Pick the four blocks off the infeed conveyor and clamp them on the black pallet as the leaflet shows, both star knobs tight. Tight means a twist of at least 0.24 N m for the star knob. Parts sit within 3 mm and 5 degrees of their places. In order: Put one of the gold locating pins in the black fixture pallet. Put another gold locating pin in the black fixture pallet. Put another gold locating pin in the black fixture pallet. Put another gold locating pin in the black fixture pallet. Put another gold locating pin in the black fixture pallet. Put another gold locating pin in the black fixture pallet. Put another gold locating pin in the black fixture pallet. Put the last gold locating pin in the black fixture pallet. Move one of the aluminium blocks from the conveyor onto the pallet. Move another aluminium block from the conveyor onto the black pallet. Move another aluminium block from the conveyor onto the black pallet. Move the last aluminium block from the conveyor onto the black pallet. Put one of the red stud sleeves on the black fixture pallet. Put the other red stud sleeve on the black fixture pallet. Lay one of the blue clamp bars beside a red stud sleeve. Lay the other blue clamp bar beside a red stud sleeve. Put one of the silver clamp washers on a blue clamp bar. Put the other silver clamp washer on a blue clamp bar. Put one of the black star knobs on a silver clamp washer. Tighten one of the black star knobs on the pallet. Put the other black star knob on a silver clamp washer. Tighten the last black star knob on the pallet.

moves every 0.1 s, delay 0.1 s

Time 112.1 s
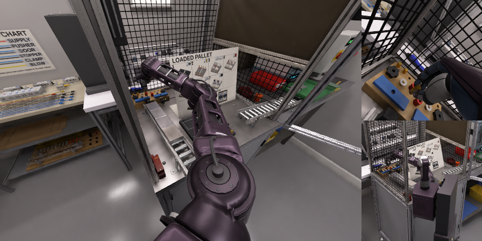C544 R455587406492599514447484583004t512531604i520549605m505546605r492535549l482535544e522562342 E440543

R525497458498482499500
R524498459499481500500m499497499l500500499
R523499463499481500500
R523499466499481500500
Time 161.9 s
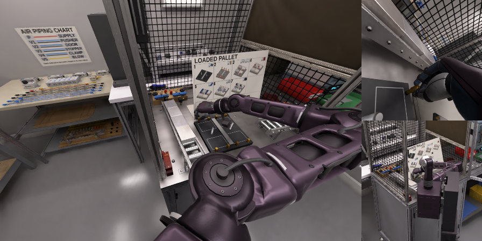C544 R527602361487593533410474536003t512532605i521549606m505546605r491536547l482535543e590550286 E440543

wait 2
R499500500
Rm500499499
R499502500
hold
R498502500t503510497i498492497m500499500
R498503500t503508497i498493497r500500501
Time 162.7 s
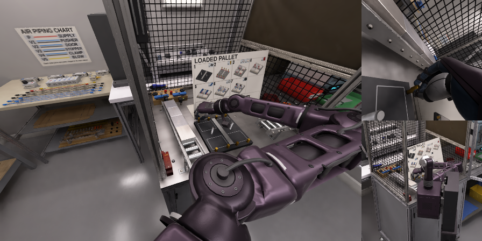C544 R527602361487593533410474536003t512532605i521549606m505547605r491536547l482535543e590551287 E440543

R499503499l500500501
R499503499r500499502
R498503499
R498504500
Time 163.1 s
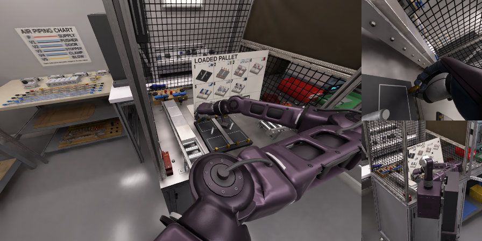C544 R527604361487593534411474536004t513531605i520549606m505546605r491535549l481535544e590551287 E440543

R499504500
R499503499
hold
hold
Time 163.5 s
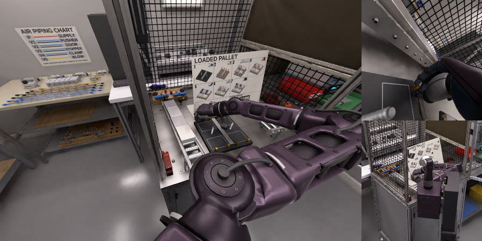C544 R527605361487593533411474536004t513531605i520549606m505546605r491535549l481535544e590552287 E440543

R498500500
hold
Rt501505499i499496499m501500500
Rt500501500i500501500m500501500
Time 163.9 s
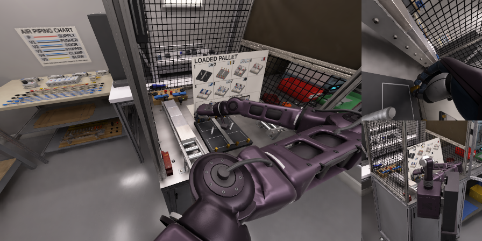C544 R527605361487593533410474536004t513531605i520549606m505546605r491535549l481535544e590552287 E440543

Rt500498500i500502500m500502500
Rt500496500i500504500m500504500
Rt500494499i500505499m500506500r500500502l500500501
Ri500503500m500505500r500498503l501498502
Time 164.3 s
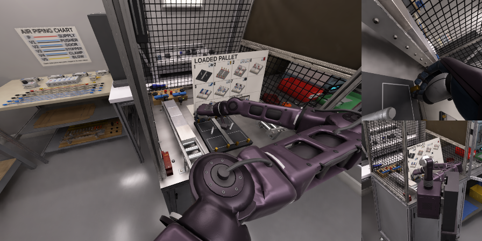C544 R527606361487593533410474536010t513528605i520552606m505549605r491535549l481535544e590552287 E440543

Rt500498499i500501500l500499502
Ri500499500r500499503l501498503
Rt500501500
R499499500l501499502
Rr500500502
R499498499l500500501
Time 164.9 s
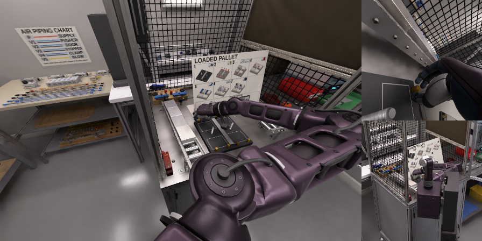C544 R527605361487593533410474536016t513525604i520554605m505553605r491534553l482532548e590552287 E440543

R498493499l500500501
R498484499
R498475499r500500501l500501501
R498469500
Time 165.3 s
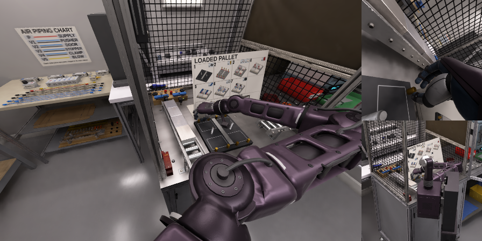C544 R527602361487593533410474537015t513525604i520553605m505553605r491533555l482532549e590550286 E440543

R499470500
R499477500
R499485500
hold
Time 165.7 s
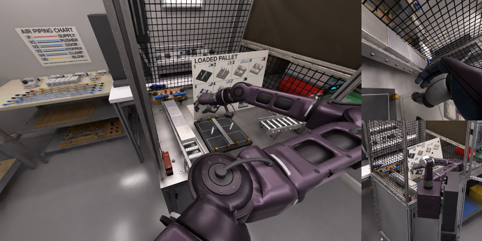C544 R527590361487593533410474537015t513525604i520553605m505553605r491533556l482533550e590546285 E440543

R498499499
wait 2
Rt500499501i500501501
Rt500492502i499510502m499494497
Rt500479502i498523502m499485481
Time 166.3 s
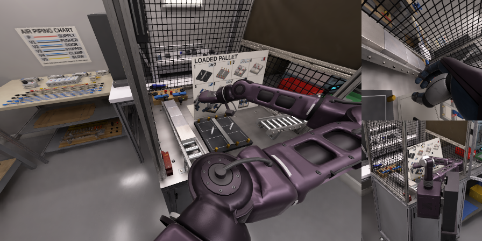C544 R527588361487593533410474537016t513525605i520554605m505553605r491533556l482533550e590546285 E440543

Rt500470499i496530499m500484467
Rt500473497i493525496m501491465
Rm501498480
Rt500492498m500499492
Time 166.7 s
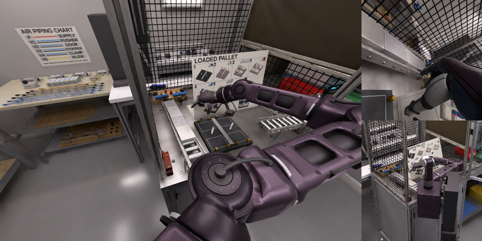C544 R527588361487593533411474537054t512494605i515586605m505536568r491533556l482533550e590546285 E440543

Rm500500496
hold
Rm500501498 B499504497
B495515489
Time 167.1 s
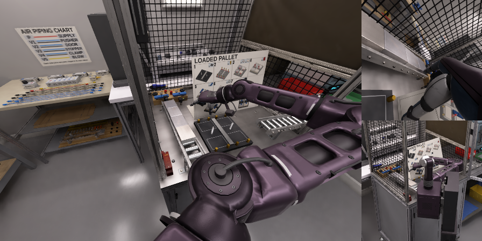C544 R527588361487593533411474537061t512489603i513589604m505536563r491533556l482533550e590546285 E440543

B490529479
B486541471
B484548467
B483549466
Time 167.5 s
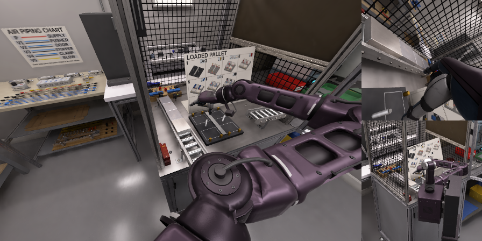C544 R526588360487593533410474536061t512489603i513589604m505537562r491533556l482533550e590545288 E440543

B486542471
B490530479
B495515489
hold
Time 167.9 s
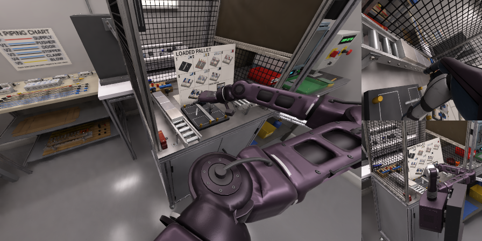C543 R527588362487593534410474536061t512489603i513589604m505537562r491533556l482533550e590546288 E440543

hold
hold
hold
hold
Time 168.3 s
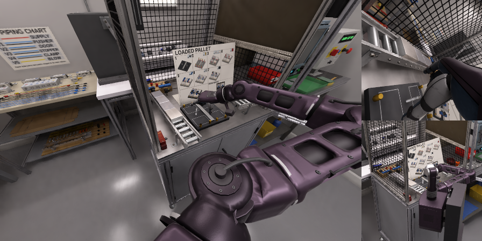C544 R527589361487593533411474537061t512489603i513589604m505537562r491533556l482533550e590546284 E440543

hold
hold
hold
hold
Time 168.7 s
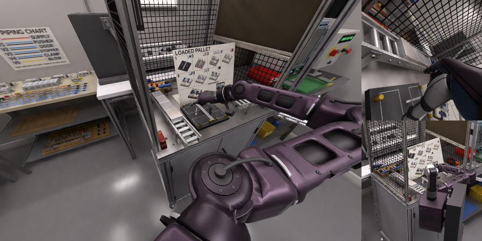C544 R527588361487593533410474537061t512489603i513589604m505537562r491533556l482533550e590546285 E440543

hold
R499496499
R499489500e500492501
R498482500e500482501
R498476499e500478501
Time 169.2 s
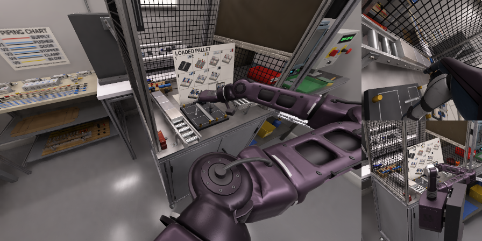C544 R527588361487593533411474536061t512489603i513589604m505537562r491533556l482533550e590545284 E440543

R498474499e500478500
R499477500e500480501
R499481500e500480501
R498485500e500481501
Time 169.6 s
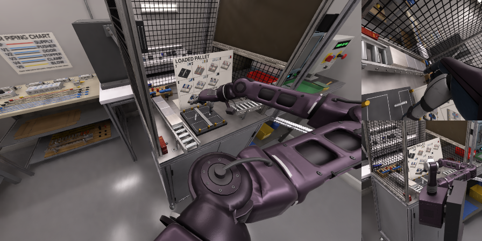C544 R527587361487593533410474537061t512489603i513589604m505537562r491533556l482533550e590546284 E440543

R498492499
hold
hold
hold
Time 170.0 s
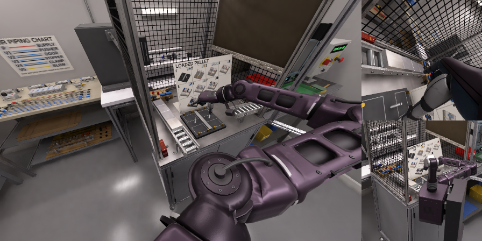C544 R527588361487593533410474536061t512489603i513589604m505537562r491533556l482533550e590545285 E440543

hold
R494501500501496499500t500505501i500495501
R489503500501491498500
R485504500501487497500t500507501i500495501
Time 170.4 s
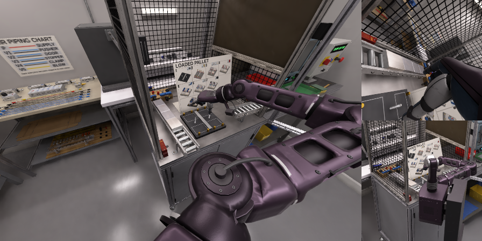C544 R525588361486593534409475532057t513492604i513586605m505537562r491533556l482533550e590546285 E440543

R483505500502484496500t500506501i500494501
R482505499502483495500t500516502i500484502m500500498r500501498l501500499
R483505499502483496500t500505501i500494501m500500499r500501500l501500500
R483505499502483496500t500512501i500488501m500500498r500500498l500500499
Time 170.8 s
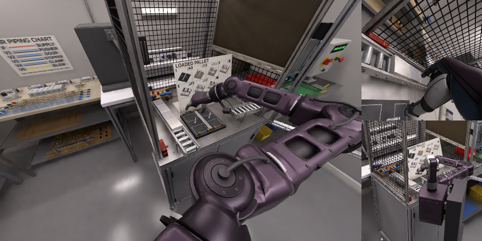C544 R518591361483593532402481506037t513505606i513573607m505537561r491534555l482533549e587552295 E440543

R483505500502483496500t500493499i500507499m500500501r500500501l500500501
R482505500502483496500
R482505500502484496500r500500501
R483505499502484496500t500497499
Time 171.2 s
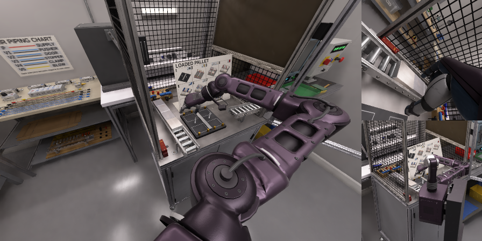C544 R511593361481593531402486483044t513500605i513578606m505537562r491534555l482533550e584554302 E440543

R483505499502483496500
R482505500502483495500
R482506500502483495500
R482507499502484496500
